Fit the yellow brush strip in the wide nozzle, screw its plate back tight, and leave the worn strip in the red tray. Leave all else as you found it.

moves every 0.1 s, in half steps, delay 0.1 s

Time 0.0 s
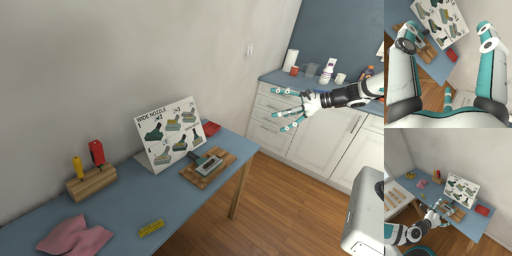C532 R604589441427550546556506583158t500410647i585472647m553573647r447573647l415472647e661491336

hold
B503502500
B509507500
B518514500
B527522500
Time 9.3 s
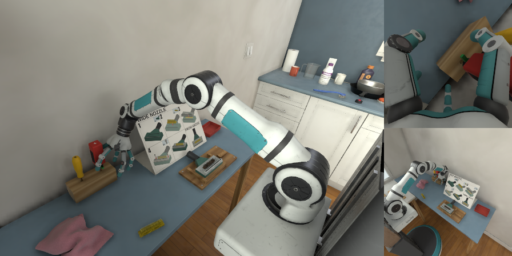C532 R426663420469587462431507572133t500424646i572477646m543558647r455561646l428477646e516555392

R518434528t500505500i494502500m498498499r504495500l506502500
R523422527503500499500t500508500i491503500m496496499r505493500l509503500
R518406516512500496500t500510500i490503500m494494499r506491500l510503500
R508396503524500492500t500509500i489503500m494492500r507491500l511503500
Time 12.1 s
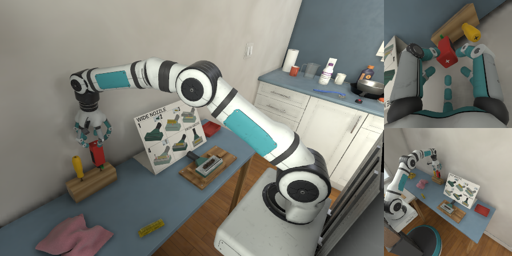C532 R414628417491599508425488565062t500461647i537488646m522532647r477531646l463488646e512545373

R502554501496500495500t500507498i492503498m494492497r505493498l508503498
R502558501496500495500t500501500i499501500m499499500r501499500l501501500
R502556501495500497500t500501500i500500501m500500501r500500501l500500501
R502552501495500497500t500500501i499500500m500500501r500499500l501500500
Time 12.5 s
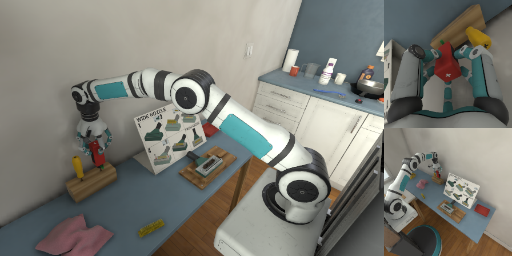C532 R413639417495600506425492566051t500466646i532490646m519527645r480527646l468490645e509552375

R502542501t500506498i492503497m496493497r505493497l508503497
R504532500498500499500t500514495i481506492m489484492r512484492l519506492
R504524500t500501501i499500501m500499501r499501501l501500501
R506516499t500498501i502499502m501500501r499500501l498499502
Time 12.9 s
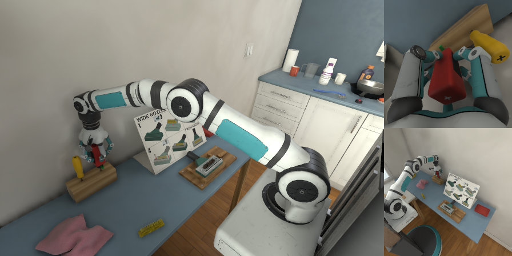C532 R413649417496600503425495566044t500470645i527491644m517524644r483524644l473491644e506558377

Rt500508497i489503496m493490496r506490496l510503496
Rt500518491i476507487m485478487r515479487l524508487
Rt500521489i471509483m483474483r518475483l528509483
Rm485476484r516477485l525508485
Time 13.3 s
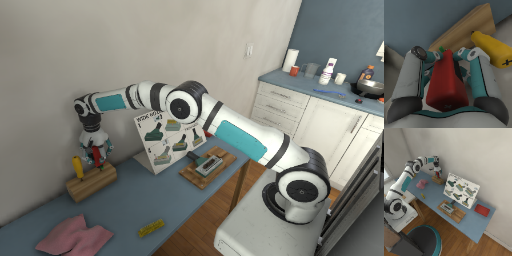C532 R413651417497600503425496566042t500471645i527491645m515524645r483523644l474492644e506560377

Rr515478485
Rm486476485
hold
R506494499m487476485
R506474499
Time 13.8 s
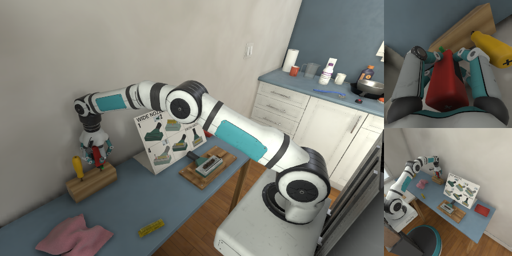C532 R413651417496600503425496566040t500471645i527492644m514523644r485522644l475492644e506560377

R504450498
R503426499
R506418499
R517414496503500502500
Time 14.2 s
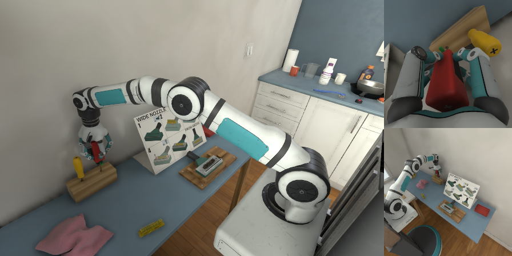C532 R414643417497600503425496566040t500471645i527492644m515523644r485522644l475492644e507556376

R535420494506502506500
R568446501504504505500m487476485r514478486l525506486
R597478512502506501500
R610496518498506499500
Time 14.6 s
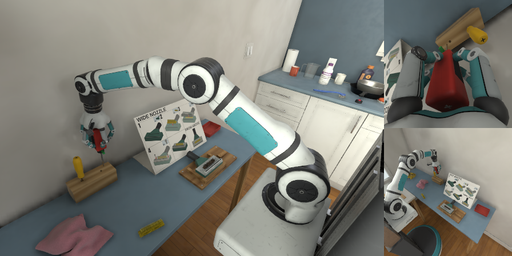C532 R421628417494600506426491567040t500471645i527492644m515523644r485522644l475492644e516540373

R612496518497506498500
R612496515497506498500
R612496515498506499500
R611496517499506497500
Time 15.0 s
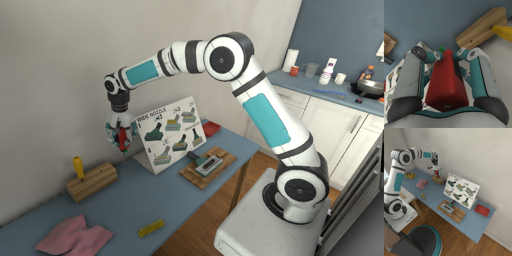C532 R444628421494600505429493570040t500471645i527491644m515523644r485522644l475492644e530525373

R612496518498508496500m488475485r513478486
R610498518497508498500
R611496517497506498500
R611496517498506496500
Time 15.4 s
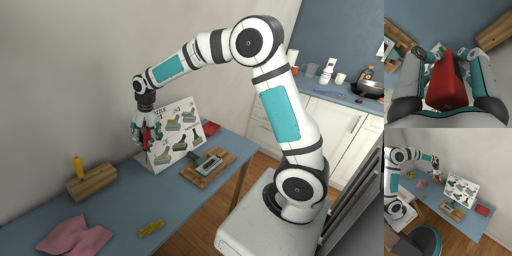C532 R467628424495600504433494574040t500471645i527491644m515523644r484522644l475492644e543516371

R611496517499506497500
R611498517498506499500
R611496517497508498500
R611496517498508496500
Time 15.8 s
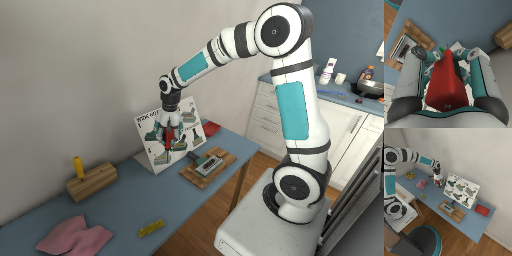C532 R490628428496600503436496577040t500471645i527491644m515523644r484522644l475492644e556510369

R609498516498506496500
R609498516499506497500
R606500516499506497500t500521489m489475485r512478486l525506486
R588510514498506499500
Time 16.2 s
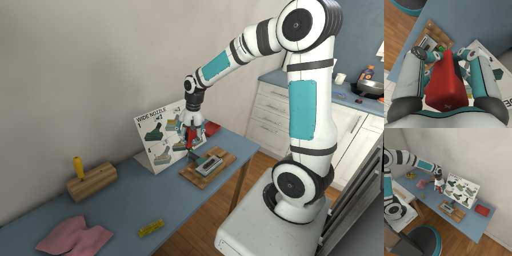C532 R513629431498600501440498580040t500471645i527491644m515523644r484522644l475492644e566506366

R565522511498504499500
R537532505499502497500
R515536503
R504524500
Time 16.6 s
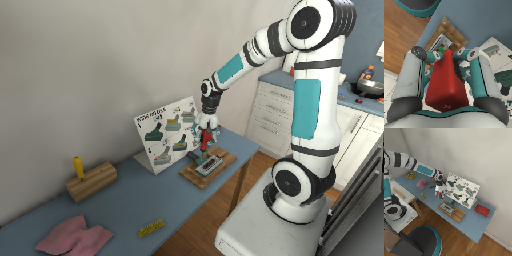C532 R527633434498600500442499582040t500471645i527491644m515523644r484522644l475492644e569506366

R503508499
hold
hold
hold
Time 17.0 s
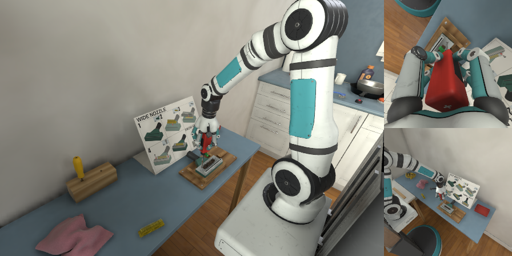C532 R528637434499600500442499582040t500471645i527491644m515523644r484522644l475492644e568507368

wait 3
R501496498i472508483m490475485r511478487l525505486
hold
R501498498
hold
hold
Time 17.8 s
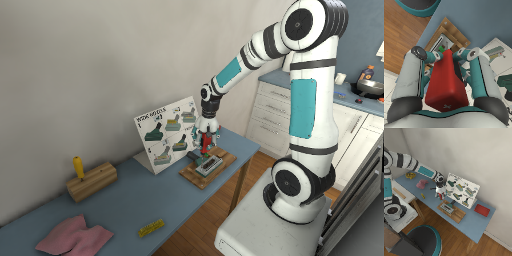C532 R528637434499600501442499582040t500471645i527491644m515523644r484522644l475491644e568507368

R502502497
R502508497
R503510499
R503506499
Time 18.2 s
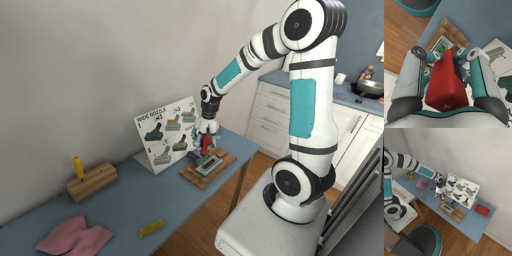C532 R528638433499600500442499582040t500471645i527491644m515523644r484522644l475491644e567507369

R503502499
R501500498
Rt500522488m491475485
hold
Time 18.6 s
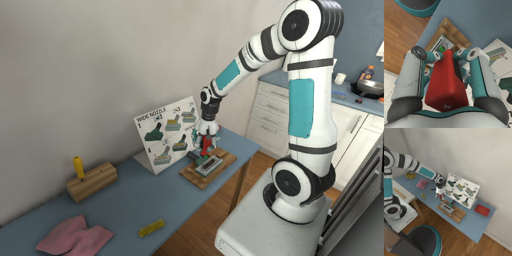C532 R528640434499600500442499582040t500471645i527491644m515523644r484522644l475491644e567507370

R503498499
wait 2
R503504499
R503508499
R503510499
R501512498
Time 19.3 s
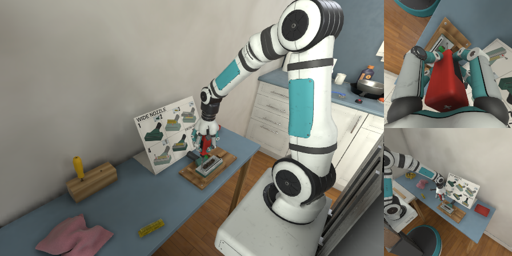C532 R528640434499600501442499582040t500470645i527491644m515522644r484522644l475491644e567507370

hold
R502510497t500521489m492475486r510479488
R504508498
hold
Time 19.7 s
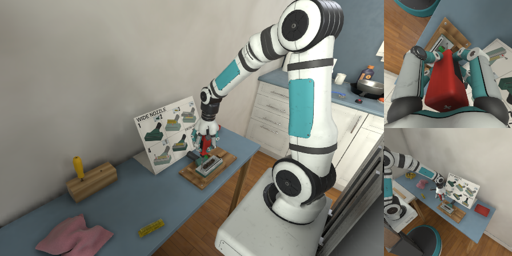C532 R528640434499600501442499582040t500470645i527491644m515522644r484521644l475491644e567507370

R503510499
hold
hold
hold
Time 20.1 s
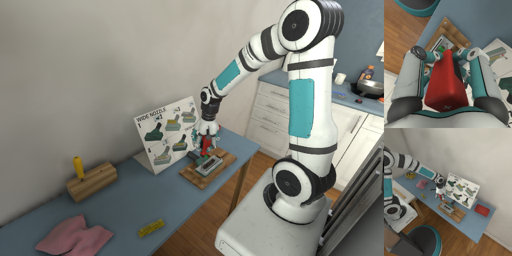C532 R528640434499600501442499582040t500470645i527491644m515522644r484521644l475491644e567507370

hold
R501510498
hold
hold
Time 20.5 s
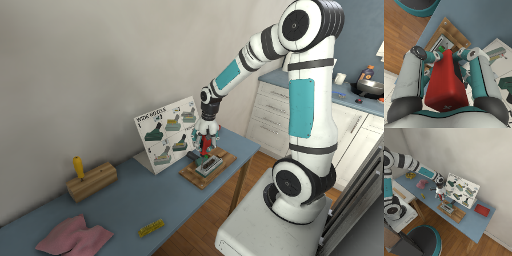C532 R528640434499600501442499582040t500470645i527491644m515522644r484521644l475491644e567507370

R504510498
hold
hold
hold
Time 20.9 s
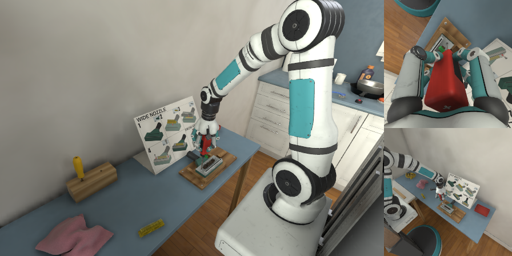C532 R528639434499600501442499582040t500470645i527491644m515522644r484521644l475491644e567507370

R501510498
Ri471509483m493475487l525505486
hold
R504510498
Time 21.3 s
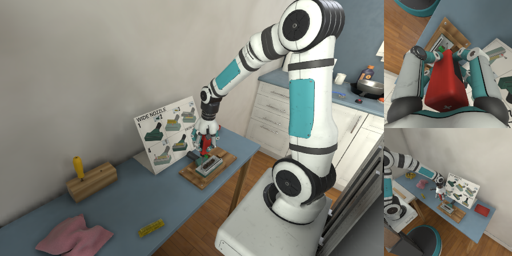C532 R528639434499600501442499582040t500470645i527491644m515522644r484521644l475491644e567507370

hold
hold
hold
Ri471509482r509480489
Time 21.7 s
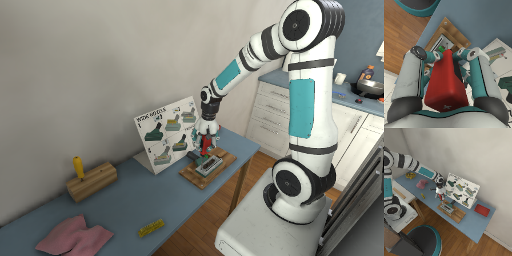C532 R528639434499600501442499582040t500470645i526491644m515522644r484521644l475491644e567507370

hold
hold
hold
hold
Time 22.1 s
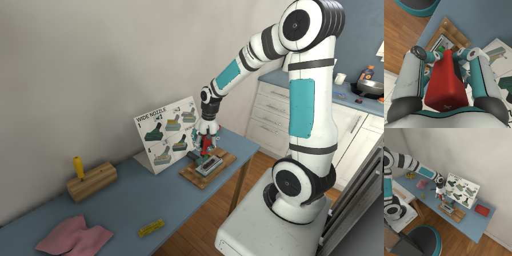C532 R528639434499600501442499582040t500470645i526491644m515522644r484521644l475491644e567507370

hold
hold
hold
hold
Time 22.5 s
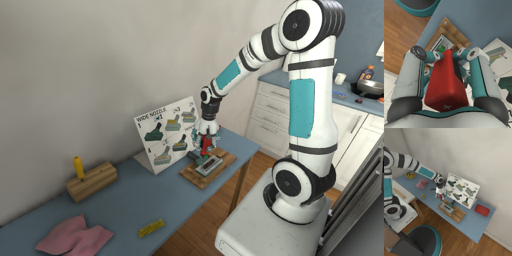C532 R528639434499600501442499582040t500470645i526491644m515522644r484521644l475491644e567507370

hold
hold
hold
hold
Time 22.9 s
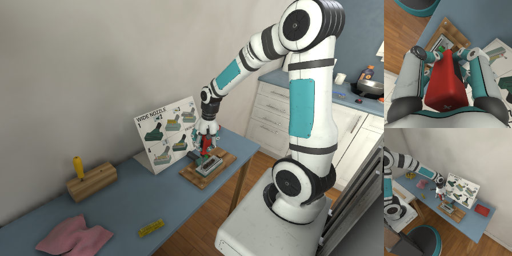C532 R528639434499600501442499582040t500470645i526491644m515522644r484521644l475491644e567507370

hold
R502490497
R503472499
R511460509t500523487m494475487r508480489l525504486
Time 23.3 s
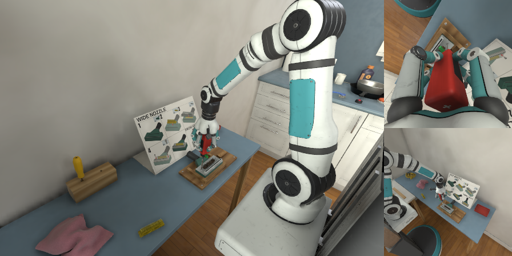C532 R528638433499600500442499582040t500470645i527491644m515522644r484522644l475491644e567507369

R522460521
R539476542
R555490559t500522488
R563498569499500502500
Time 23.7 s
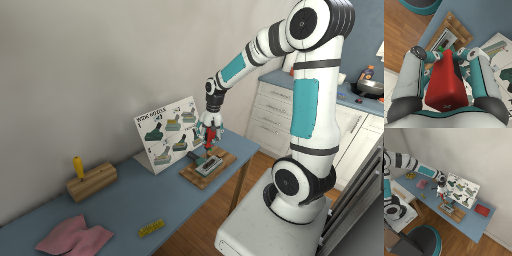C532 R533632440499600500442499582040t500470645i527491644m515522644r484522644l475491644e570506368

R563498569
R560498562
R551502554
R535512534
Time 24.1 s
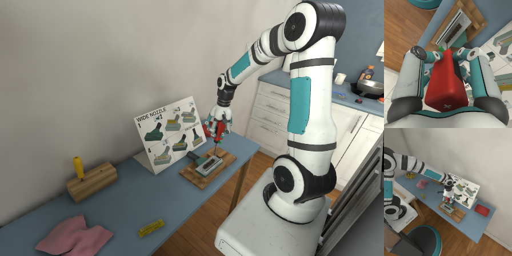C532 R546632454498600500442499582040t500470645i527491644m515522644r484521644l475491644e572508375

R516522515
R505518503
hold
hold
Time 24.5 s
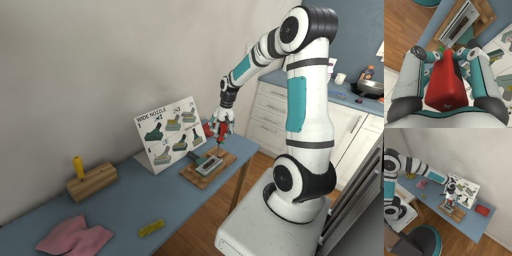C532 R549636458498600500442499582040t500470645i527491644m515522644r484521644l475491644e572511381

hold
R501498498
hold
hold
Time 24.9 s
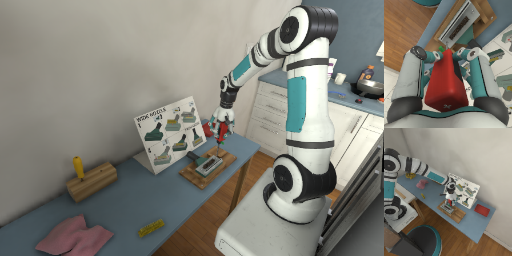C532 R549636458498600500442499582040t500470645i527491644m515522644r484521644l475491644e572511381

hold
R501504498
R501510498
R501512498t500523487i470509481r508480490
R501508498
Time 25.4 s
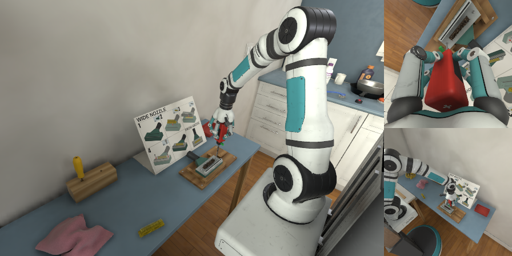C532 R549638458498600500442499582040t500470645i527491644m515522644r484521644l475491644e572511382

R501504498
hold
R501498498
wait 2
R501502498
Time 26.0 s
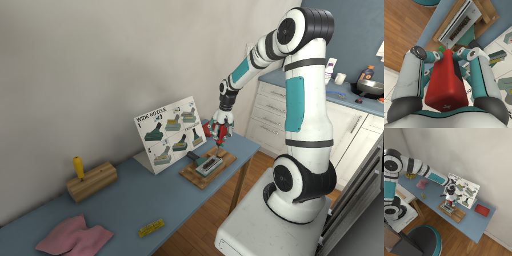C532 R549640458498600500442499582040t500470645i526491644m515522644r484522644l475491644e571512383

R501508498
R501510498
R502512497
hold
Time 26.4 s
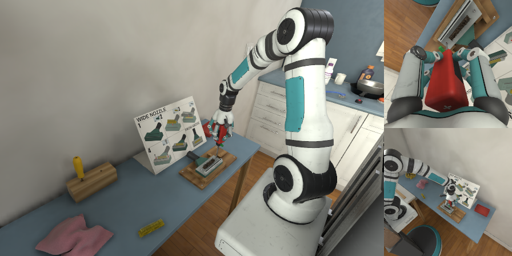C532 R549640458498600500442499582040t500470644i526491644m515522644r484522644l475491644e571512383

hold
hold
hold
hold
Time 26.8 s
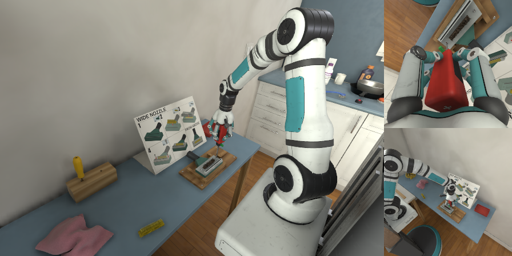C532 R549640458498600500442499582040t500470644i526491644m515522644r484522644l475491644e571512383

R502512497
R502510497
hold
hold
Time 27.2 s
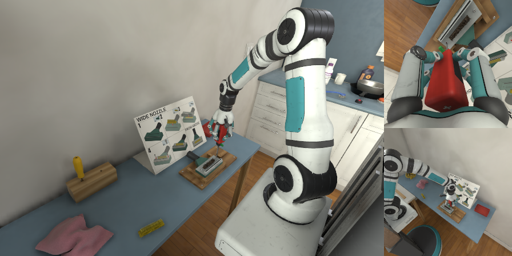C532 R549640458498600500442499582040t500470644i526491644m515522644r484522644l475491644e571512383

hold
hold
hold
hold
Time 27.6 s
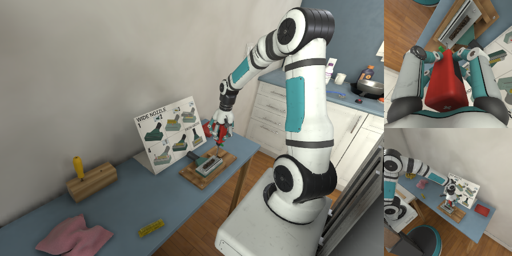C532 R549640458498600500442499582040t500470644i526491644m515522644r484522644l475491644e571512383

R502512497
Rt500522488i470508482m495475488r507480490l525503486
R502512497
hold
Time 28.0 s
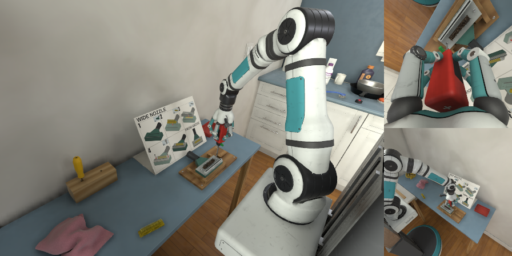C532 R549640458498600500442499582040t500470644i526491644m515522644r484521644l475491644e571512383

R502512497
hold
R502510497
hold
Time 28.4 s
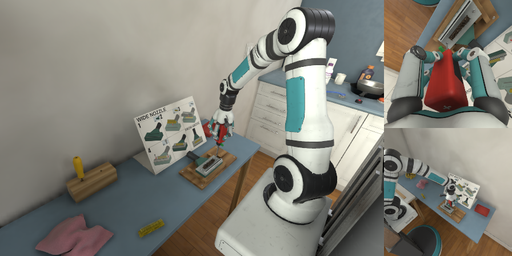C532 R549639458498600500442499582040t500470644i526491644m515522644r484521644l475490644e571512383

R502512497
hold
hold
hold
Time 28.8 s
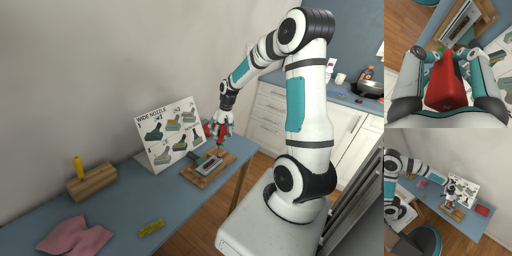C532 R549639458498600500442499582040t500470644i526491644m515522644r484521644l475490644e571512383

hold
hold
hold
hold
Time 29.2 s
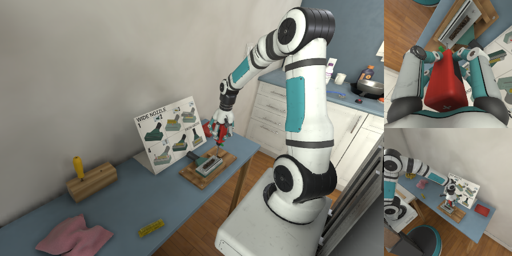C532 R549639458498600500442499582040t500470644i526491644m515522644r484521644l475490644e572511383

hold
hold
hold
hold
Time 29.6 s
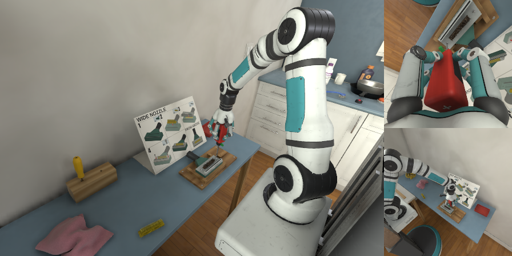C532 R549639458498600500442499582040t500470644i526491644m515522644r484521644l475490644e572511383

hold
hold
hold
hold
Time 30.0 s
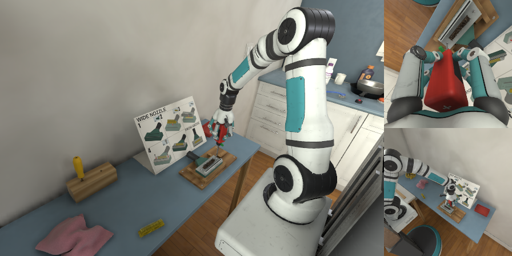C532 R549639458498600500442499582040t500470644i526491644m515522644r484521644l475490644e572511383

hold
R502490497
R501468498
R497448498i469508481m496475488r508481490l525504487
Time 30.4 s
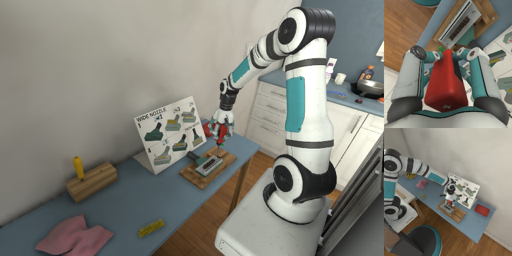C532 R549638458498600500442499582040t500470644i526491644m515522644r484521644l475490644e572511382

R487442494
R456460483502498501500
R424480475502496501500
R404490469500494500500
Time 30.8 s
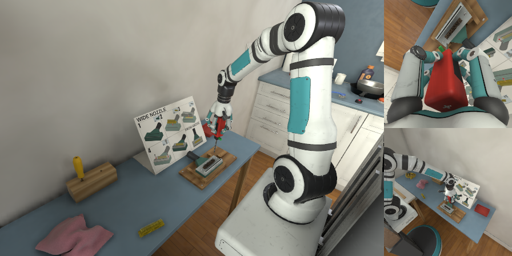C532 R543629456498600501442498581040t500470644i526490644m516522644r484521644l475490644e572509376

R397492467502494501500
R396496466501494503500
R396496466501494503500
R396494466501494503500
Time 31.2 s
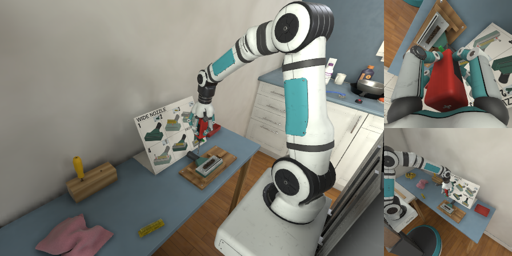C532 R520628449498600501438498579040t500470644i526490644m516522644r484521644l475491644e566509375

R396494466501494503500
R396494466501494503500
R396496466502494501500
R396496466502494501500
